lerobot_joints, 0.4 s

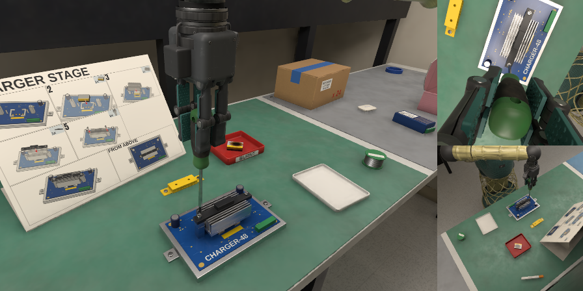R joints 133 20 72 88 -50 -92 -46, 695 39 243, 0 1 -100, -95 -31 -1, 31. Torso joints 470. Base. Camera 341 163 440, 79 -34 -51, -38 -92 3
{"j1.pos": 133.4, "j2.pos": 20.3, "j3.pos": 72.3, "j4.pos": 87.5, "j5.pos": -50.0, "j6.pos": -91.6, "j7.pos": -46.5, "grip.pos": 28, "t1.pos": 469.7, "forward.pos": 0.0, "left.pos": 0.0, "turn_left.pos": 0.0}

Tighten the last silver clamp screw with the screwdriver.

{"j1.pos": 126.9, "j2.pos": 21.3, "j3.pos": 81.3, "j4.pos": 86.8, "j5.pos": -55.8, "j6.pos": -97.0, "j7.pos": -92.9, "grip.pos": 20, "t1.pos": 469.2, "forward.pos": -0.1, "left.pos": 0.1, "turn_left.pos": 0.0}
